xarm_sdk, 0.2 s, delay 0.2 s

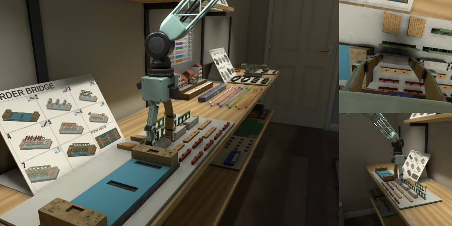R 919 205 45, 0 0 -100, -2 -100 0, 116. Camera 490 1019 430, 42 -86 -29, -90 -44 0
arm.set_servo_cartesian([919.0, 205.1, 44.6, 179.7, -0.2, -0.9])
arm.set_gripper_position(560)

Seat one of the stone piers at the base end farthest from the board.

arm.set_servo_cartesian([919.0, 204.9, 53.7, 179.7, -0.4, -0.9])
arm.set_gripper_position(529)
